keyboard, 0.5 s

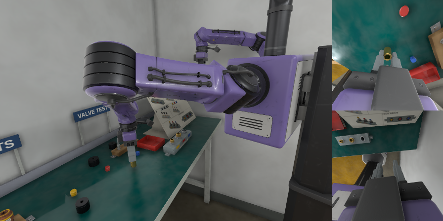R 208 71 993, 0 100 0, 41 0 91, 31. L -159 362 601, 0 100 0, -23 0 97, 23. Base. Camera 419, -1 27 96, 100 5 0

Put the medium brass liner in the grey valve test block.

L> d72 r33 w80 x11
